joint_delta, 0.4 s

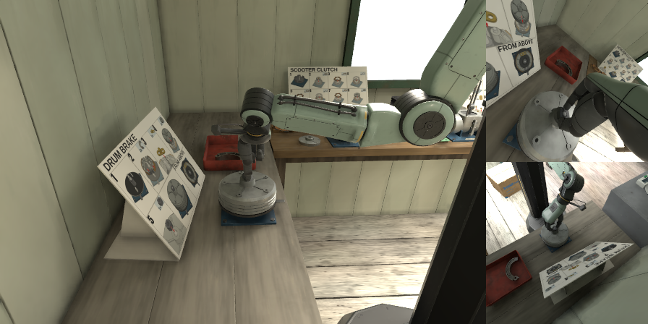R joints 26 13 85 -36 -90 77, 486 -328 133, 0 0 -100, -27 -96 0, 9, tips 20 36 148, 21 75 150, 8 52 87, -13 49 77. Torso joints 811. Camera 729 441 575, -25 -85 -45, -96 29 0

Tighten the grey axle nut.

R492562414495396685491t506542481i509458478m500499494r500500496
